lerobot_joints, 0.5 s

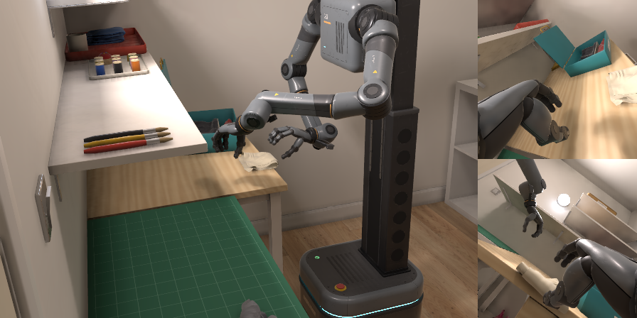R joints 16 34 -103 83 -82 -95 133, 330 -52 826, 84 9 -53, 53 7 85, 64, tips 16 7 123, 27 87 124, 6 87 125, -16 87 121. L joints 22 50 -38 104 76 -41 -30, 566 121 919, 12 -23 -97, -48 84 -26, 40, tips 17 -18 123, 26 -75 125, 6 -75 125, -15 -76 121. Torso joints 756. Base. Camera 957 1779 1581, -23 -90 -38, -96 27 -6
{"right_j1.pos": 16.2, "right_j2.pos": 34.4, "right_j3.pos": -103.0, "right_j4.pos": 82.8, "right_j5.pos": -81.7, "right_j6.pos": -94.5, "right_j7.pos": 133.2, "right_grip.pos": 66, "right_thumb_x.pos": 16.3, "right_thumb_y.pos": 6.7, "right_thumb_z.pos": 123.3, "right_index_x.pos": 27.2, "right_index_y.pos": 87.0, "right_index_z.pos": 124.3, "right_middle_x.pos": 5.6, "right_middle_y.pos": 86.9, "right_middle_z.pos": 124.5, "right_ring_x.pos": -16.2, "right_ring_y.pos": 86.9, "right_ring_z.pos": 120.9, "left_j1.pos": 22.4, "left_j2.pos": 49.6, "left_j3.pos": -37.8, "left_j4.pos": 103.5, "left_j5.pos": 76.5, "left_j6.pos": -41.3, "left_j7.pos": -30.3, "left_grip.pos": 42, "left_thumb_x.pos": 16.9, "left_thumb_y.pos": -18.2, "left_thumb_z.pos": 123.3, "left_index_x.pos": 26.1, "left_index_y.pos": -75.2, "left_index_z.pos": 124.7, "left_middle_x.pos": 5.6, "left_middle_y.pos": -75.1, "left_middle_z.pos": 124.8, "left_ring_x.pos": -15.1, "left_ring_y.pos": -75.6, "left_ring_z.pos": 121.3, "t1.pos": 756.2, "forward.pos": 0.0, "left.pos": 0.0, "turn_left.pos": 0.0}

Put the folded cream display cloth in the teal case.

{"right_j1.pos": 14.4, "right_j2.pos": 30.3, "right_j3.pos": -102.3, "right_j4.pos": 74.4, "right_j5.pos": -81.6, "right_j6.pos": -94.6, "right_j7.pos": 137.2, "right_grip.pos": 66, "right_thumb_x.pos": 16.4, "right_thumb_y.pos": 6.4, "right_thumb_z.pos": 123.3, "right_index_x.pos": 27.1, "right_index_y.pos": 87.2, "right_index_z.pos": 124.3, "right_middle_x.pos": 5.6, "right_middle_y.pos": 86.7, "right_middle_z.pos": 124.6, "right_ring_x.pos": -16.0, "right_ring_y.pos": 86.6, "right_ring_z.pos": 120.9, "left_j1.pos": 22.4, "left_j2.pos": 49.6, "left_j3.pos": -37.8, "left_j4.pos": 103.5, "left_j5.pos": 76.5, "left_j6.pos": -41.3, "left_j7.pos": -30.3, "left_grip.pos": 42, "left_thumb_x.pos": 17.1, "left_thumb_y.pos": -18.2, "left_thumb_z.pos": 123.3, "left_index_x.pos": 26.0, "left_index_y.pos": -75.4, "left_index_z.pos": 124.7, "left_middle_x.pos": 5.6, "left_middle_y.pos": -75.4, "left_middle_z.pos": 124.8, "left_ring_x.pos": -15.2, "left_ring_y.pos": -75.4, "left_ring_z.pos": 121.3, "t1.pos": 756.3, "forward.pos": 0.0, "left.pos": 0.0, "turn_left.pos": 0.0}
